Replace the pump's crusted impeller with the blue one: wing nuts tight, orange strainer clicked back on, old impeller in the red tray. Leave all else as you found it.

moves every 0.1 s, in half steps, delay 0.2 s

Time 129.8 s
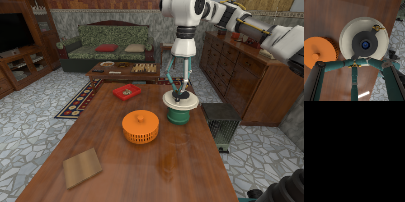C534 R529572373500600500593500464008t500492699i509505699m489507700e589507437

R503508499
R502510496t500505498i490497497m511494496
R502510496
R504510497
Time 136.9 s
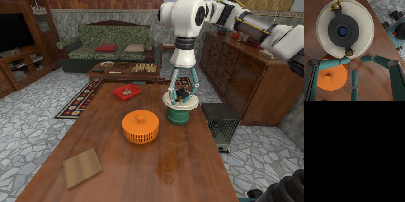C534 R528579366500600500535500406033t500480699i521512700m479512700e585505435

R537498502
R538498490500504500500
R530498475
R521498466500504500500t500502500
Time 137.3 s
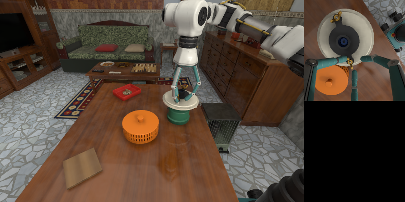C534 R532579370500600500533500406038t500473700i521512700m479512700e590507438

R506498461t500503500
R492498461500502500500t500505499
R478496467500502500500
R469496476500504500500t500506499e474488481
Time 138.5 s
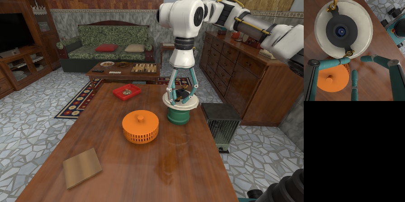C534 R528579366500600500528500404033t500480698i521512700m479512700e585505434

R537498502500504500500
R538498490t500497501
R532498475
R521498466500502500500t500501500
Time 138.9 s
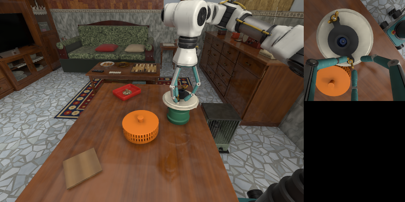C534 R532579370500600500527500404037t500474700i521512700m479512700e589507438

R506498461500504500500t500503499
R492498461t500504499e474486481
R478498467t500505499e474484481
R469496476500502500500t500505499
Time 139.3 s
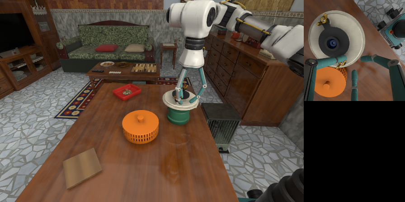C534 R536579366500600500525500403039t500471700i521512700m479512700e588506437

R466498492500504500500t500505499
R465498508
R472498522
R482498529499502502500t500498500
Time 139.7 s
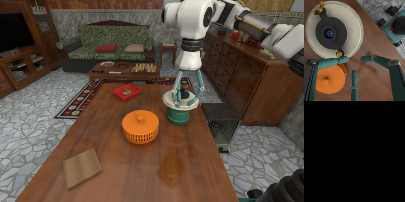C534 R531579362500600500523500403035t500477699i521512700m479512700e583503433

R497498534t500497501
R510498534500504500500t500495501
R523498527t500494501
R532498516t500495501
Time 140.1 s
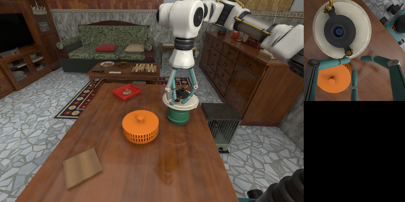C534 R527579366500600500522500402033t500481698i521512700m479512700e584505434

R536498500502502501500t500496501
R530498492
R508496502500502500500
R482496518t500502500
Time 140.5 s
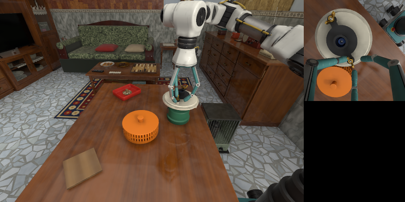C534 R531579370500600500521500402036t500475699i521512700m479512700e589507437

R478496523
Rt500502500
hold
hold
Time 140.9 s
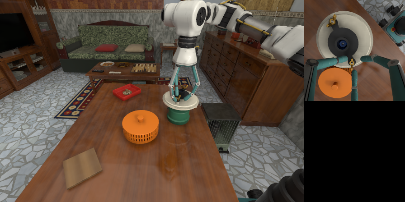C534 R530579372500600500520500402037t500474700i521512700m479512700e590507438

R500496496502462501500
R500498496502422501500e501506503
R502498496500394500500
R501496498500386500500e505506504
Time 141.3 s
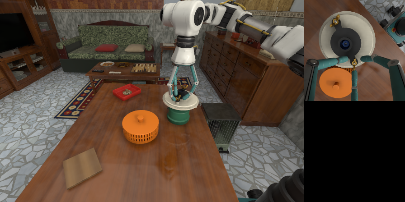C534 R530579373500600500525500403036t500475700i521512700m479512700e590508438

R503496499500384500500
R501496498500384500500
R502500496500384500500
R501498498500384500500e503510504
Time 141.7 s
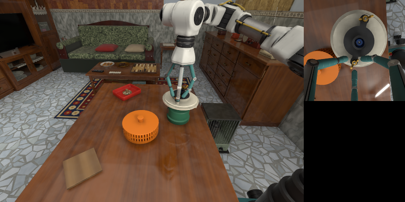C534 R530579373500600500574500432036t500475700i521512700m479512700e590508438

R504498497502384501500
R504496497502386501500
R504498497502386501500
R503498499500384500500t500504500i498499500m502498500e503512504
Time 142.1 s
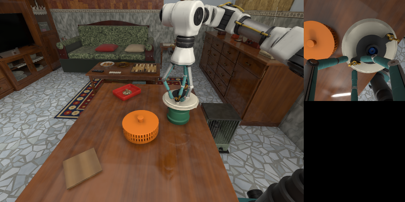C534 R530579372500600500600500506036t500475700i521512700m479512700e589510438

R510498498500376500500t500506500i496497500m504497500
R514496498500380500500t500506499i496497500m504497500
R514498498500426500500t500501499i496498500m504498500
R510498498500480500500i495498500m504498500e509502504
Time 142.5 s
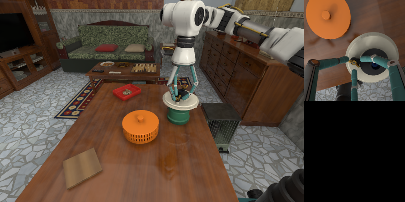C534 R530579373500600500572500570032t500478700i519511700m481511700e589512439

R504498495500520500500t500506499i494497498m506497498e504494500
R501496494500540500500t500502500i499499500m502499500
R501498494500562500500t500504500i500500501
R499498493500584500500t500505499i491495498m508495498
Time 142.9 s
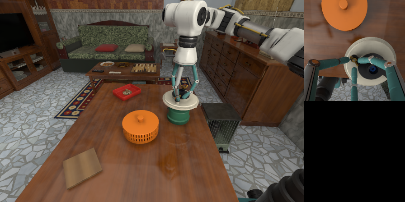C534 R532579372500600500551500586021t500481699i513508699m487508699e590512439

R499498493500596500500t500501500i499500500m499500500
R498498490500602500500t500500501i501501500m498501501e499492497
R498498490500604500500e499492497
R497498492500604500500t500499501e501490498
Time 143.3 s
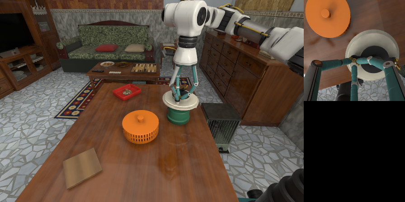C534 R531579372500600500583500556012t500486699i511507699m492505698e589511439

R497498496500604500500
R497498496500604500500
R496498498502604501500
R495498497500602500500t500499500i498500500e501494498
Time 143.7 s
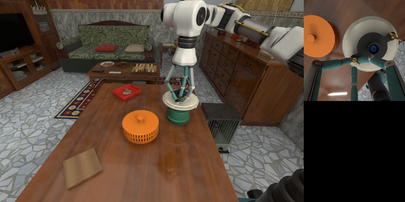C534 R531579371500600500600500496018t500485700i515508700m487507700e589509438

R496498498500592500500
R497498501500582500500
R499498502500576500500i496501499
R499498502500572500500i495501499
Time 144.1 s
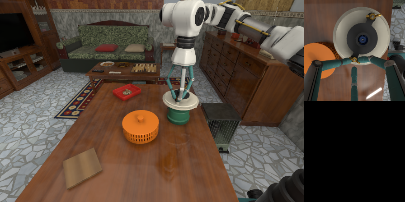C534 R530579370500600500583500444019t500485700i516508700m487507700e588508437

R499498502500572500500e504492500
R499498502500572500500i494501499
R499498502502572501500t500498500
R502498501500568500500i491501498
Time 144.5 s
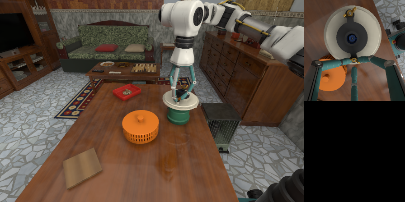C534 R529579371500600500545500411019t500485699i517507700m487507700e588507437

R504498502500548500500
Ri489502498
Rt500497500i488502497
Rt500497501i487502497
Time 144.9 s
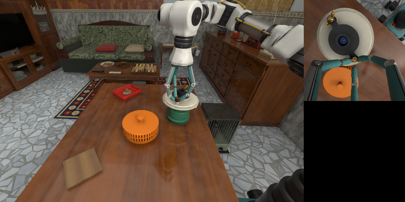C534 R528579371500600500507500400020t500486699i518507700m487507700e588506437

Ri486502497
Rt500496501i485502497
R508498497500496500500i484502496
R508498497500474500500i483502496
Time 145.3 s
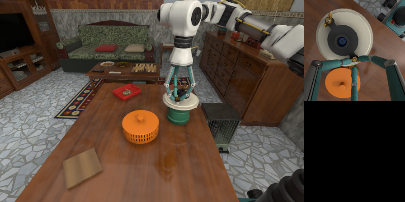C534 R528579371500600500504500400020t500486699i518507700m487507700e588506437

R509496495500452500500t500492501i485504496m497502500
R507490495500456500500t500486501i491507497m492505500
R506482496t500484501i495507497
R507470503t500486501i497506498
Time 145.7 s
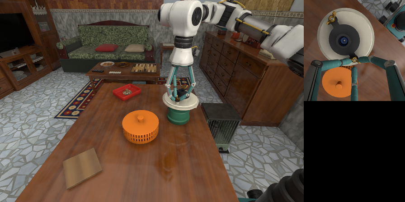C534 R528579371500600500517500401020t500485699i515509700m486508700e588506437

R510464507t500499500i500503499
R511472505t500505500i507498501
Rt500507500i509497502
Ri508497502
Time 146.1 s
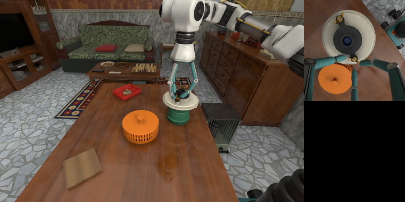C534 R529575372500600500527500404037t500469700i511516697m479512700e589506437

R501498498
hold
hold
hold
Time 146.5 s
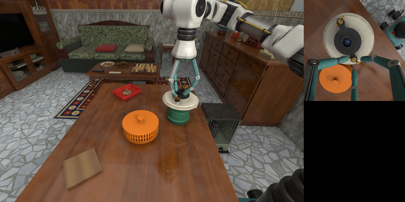C534 R530574372500600500527500404036t500476700i521513699m479512700e590506437

R482482491502490505500t500495500i504502500m496502500
R459470484501476512500t500493500i507503500m494504500e485484486
R429474477506450520500e476482482
R413490473510428529500e477490484
R407512471517414535500e474500485
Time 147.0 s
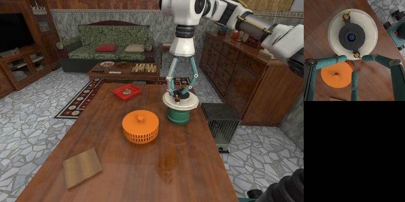C534 R525571371496600500536502407047t500470700i526515700m474515700e589504436

R407526471519410538500e481510493
R414540472526408539500
R421554475530410539500
R433572479535416537500
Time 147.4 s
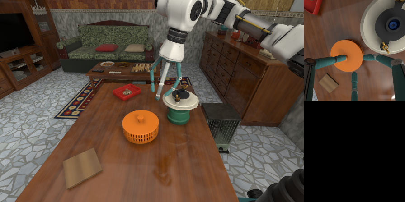C534 R509572367478598502571518431050t500469700i528516699m473516700e583503433

R447582481535426533500
R467578486526448524500e488526501
R484564492515472514500
R495538496
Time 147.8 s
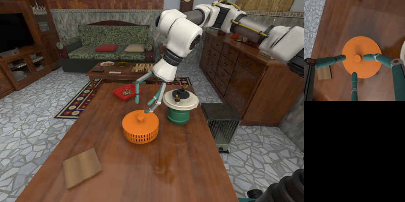C534 R494586363454589503587546486050t500469700i528516699m473516700e579507432

R501516498
hold
R503498499500500500500
hold
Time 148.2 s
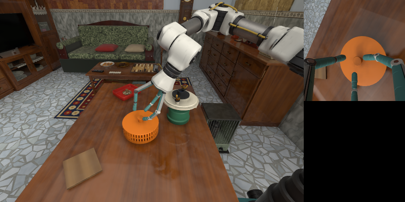C534 R492593363450586503586550495050t500469700i528516699m473516700e578509431

hold
R494516499t500504500i497499500m503498500
R487534500t500506500i496498500m505497500
R488546501i496498500
R494542499t500504499i497498499m504498499
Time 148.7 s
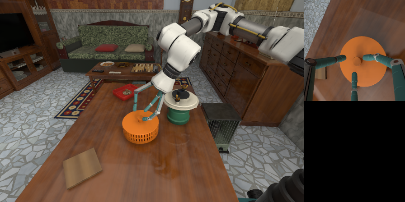C534 R492593363450586503586550495049t500470700i527515699m473516700e577510431

R501526498t500501500i498499500m501499500
hold
Rt500499500
Rt500504500i498499500m502499500
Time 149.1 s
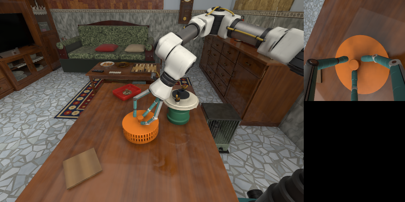C534 R490601363450587503586550495037t500476699i523513699m479513699e575513431

Rt500509500i494496500m507496500
Rt500511500i490494500m510494500
Rt500506500i491495500m505497500
Rt500500499i496498500m500500499
Rt500507498i495497498m508496497
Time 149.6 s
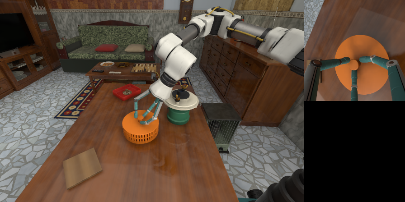C534 R490601363450587503586550495024t500483700i517509699m484509700e575513431

Rt500515495i486492494m518490493
Rt500517494i483490492m521488492
Ri482490492
Ri482489492m520488492
Rt500515495i481489492
Rt500516495m521487492
Ri480489492m522487491
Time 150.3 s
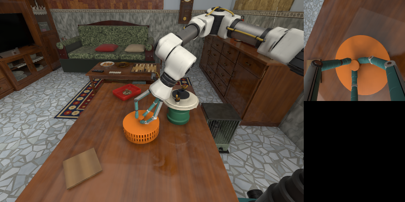C534 R490601363450587503586550495019t500485699i514508699m486508699e575513431

Rt500516494
R502496496t500517494i479488491m523486491
R502484496t500518494i478488491
R504464497m524486490
R506428501i477487490e521478508
R513396502m525485489e531464510
R516372503500502500500t500519493i475485489m527484488e535458510
